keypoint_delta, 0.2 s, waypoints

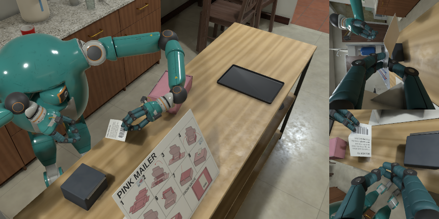R -320 826 753, 62 78 11, -27 34 -90, 0, tips 0 -4 145, 12 5 146, -12 4 146. L -140 828 802, -83 27 -49, 23 96 14, 0, tips 0 7 145, 12 -4 146, -12 -6 146. Base. Camera 995, 0 68 74, 100 0 0

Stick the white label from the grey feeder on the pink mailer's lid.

R500500500499500500499500500t500502499i500499500m500498500 L500499500499500499499500499t500494497i500507497m500505498 B500499500
